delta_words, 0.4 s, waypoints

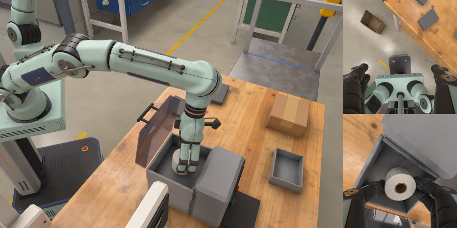R 59 638 467, -12 98 -16, 6 -16 -99, 64, tips 0 -46 176, 15 41 178, -15 40 178. L -266 339 1049, 0 100 0, 31 0 -95, 152, tips 0 92 177, 15 -91 178, -15 -91 178. Camera 805, 2 69 72, 100 -3 0

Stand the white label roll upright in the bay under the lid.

R left 2 down 17 tipaway 0 close 15t500515497i500488498m500488498 L right 0
